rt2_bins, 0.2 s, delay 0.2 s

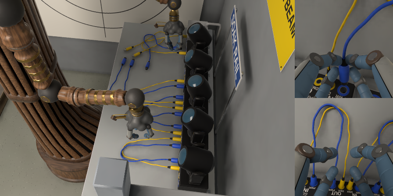R 544 -306 160, 8 1 -100, 57 82 6, 43, tips 0 -31 179, 32 0 179, 1 31 179, -31 0 179. L 665 364 71, 9 -34 -94, -71 64 -30, 22, tips 0 17 177, 15 -2 178, 1 -24 177, -26 2 178. Base. Camera 632 -955 1391, -5 57 -82, 99 12 2

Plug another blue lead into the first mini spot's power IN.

0 128 128 128 128 128 128 199 128 128 128 128 128 128 128 128 128 128 128 128 136 127 127 128 119 126 246 128 128 128 128 128 128 128 128 128 128 128 128 128 128 128
